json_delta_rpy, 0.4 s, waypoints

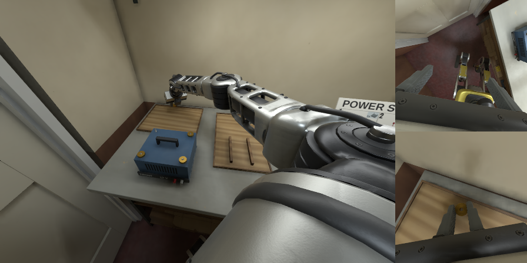R 707 -424 48, 56 -19 -81, -32 -95 0, 23. L 283 192 366, 0 0 -100, 0 -100 0, 110. Base. Head -42 42. Camera 102 -57 450, 55 -50 -67, -67 -74 0

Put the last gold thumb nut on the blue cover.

{"right": {"position": {"x": -28.2, "y": 27.2, "z": 78.2}, "rotation": {"roll": -0.1, "pitch": -0.1, "yaw": 8.9}, "grip": 0.00}, "left": {"position": {"x": -0.4, "y": 0.1, "z": 0.1}}}
